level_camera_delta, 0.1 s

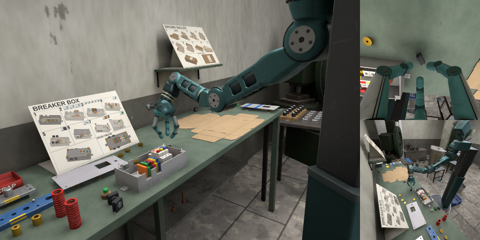R -78 345 1016, 1 100 -1, 88 0 48, 34, tips 0 -26 153, 22 13 153, -22 13 153. Base. Camera 433, -1 27 96, 100 6 0

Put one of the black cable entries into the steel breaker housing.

R499523499500502500501t500501500i501500500m500501500 B500500500
